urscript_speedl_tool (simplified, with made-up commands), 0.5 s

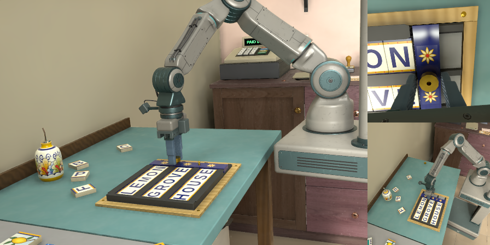R -53 356 1111, 0 100 0, 37 0 93, 37. Base. Camera 398, -2 22 97, 100 8 0

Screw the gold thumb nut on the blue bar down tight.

speedl(in_tool([0.000, 0.000, 0.000, 0.00, 0.00, 0.00]), a=5)
rq_move(255)
set_base([0.000, 0.000, 0.000])
